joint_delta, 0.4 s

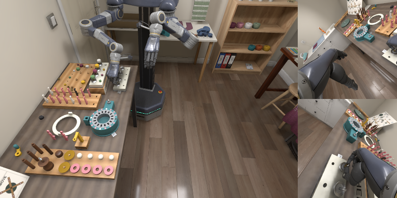R joints 17 84 -99 79 50 -64 71, 593 -20 895, 0 0 -100, 100 6 0, 2, tips 18 34 106, 19 57 108, 6 45 64, -10 41 58, -22 41 52. L joints 41 82 -55 94 56 -97 38, 560 205 1097, 0 0 -100, -100 0 0, 96, tips 15 12 123, 21 -106 124, 4 -106 125, -13 -107 122, -28 -104 102. Torso joints 565. Base. Camera 1361 421 1629, -67 -18 -72, -27 96 1

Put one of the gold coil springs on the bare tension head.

R499493496497492504503498t500501499i500497499m500500500r500500500l500500500 B500500500
